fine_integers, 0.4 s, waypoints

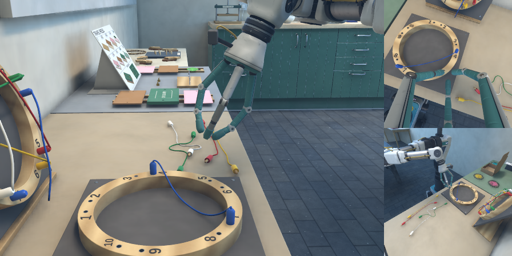R 455 -249 893, 43 9 -90, -13 -98 -17, 23, tips 0 -18 199, 15 9 199, -15 9 199. Base. Camera 506 465 1145, -2 -95 -32, -100 3 0
45476,-24921,89278,-29261,2522,-6484,2251,0,-1789,19930,1503,851,19899,-1525,918,19917,0,0,0

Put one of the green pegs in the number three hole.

51104,-35378,83634,-27256,2263,-1363,2230,0,-1707,19928,1516,852,19894,-1528,930,19912,-8,9,-4
